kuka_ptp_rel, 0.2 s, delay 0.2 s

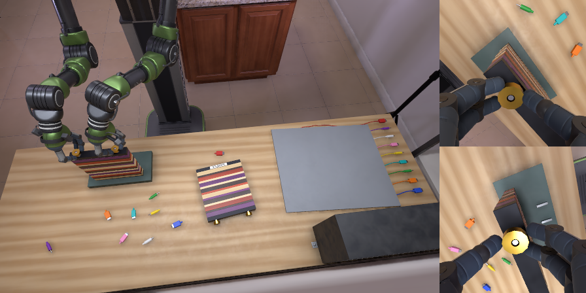R joints -4 21 97 -11 -79 -165, 642 -202 1133, 0 0 -100, -98 22 0, 23, tips 0 -19 146, 12 23 147, -12 19 147. L joints -26 30 83 10 -74 166, 634 -63 1133, 0 0 -100, 77 -64 0, 19, tips 0 19 144, 12 -17 146, -12 -19 145. Torso joints 824. Base. Camera 1074 296 1923, -47 3 -88, 7 100 0

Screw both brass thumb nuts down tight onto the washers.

R: PTP_REL {A1 -2.18, A2 2.53, A3 -3.89, A4 -12.24, A5 -8.30, A6 20.22}
R: GRIP(4.6)
R: SET_thumb({thumb_x 0.0, thumb_y 1.0, thumb_z -0.9})
R: SET_index({index_x 0.0, index_y -1.2, index_z 0.0})
L: PTP_REL {A1 1.97, A2 2.81, A3 -4.83, A4 12.25, A5 -7.93, A6 -21.47}
L: GRIP(2.4)
L: SET_thumb({thumb_x 0.0, thumb_y -1.9, thumb_z -0.1})
L: SET_index({index_x 0.0, index_y 1.5, index_z 0.5})
L: SET_middle({middle_x 0.0, middle_y 2.3, middle_z 0.4})
